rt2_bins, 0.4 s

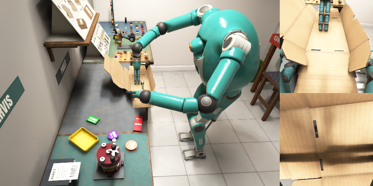R 526 -107 -3, 1 1 -100, 0 100 1, 126, tips 0 -102 126, 12 103 128, -12 103 128. L 501 144 44, 5 -82 -57, -100 -6 -1, 126, tips 0 81 140, 12 -89 138, -12 -65 148. Base. Camera 550 1109 838, -3 -77 -63, -100 4 0

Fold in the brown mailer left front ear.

0 128 128 128 128 128 128 0 128 128 128 128 128 128 128 128 128 128 124 133 129 124 128 45 128 120 131 128 136 130 128 135 129 128 128 128
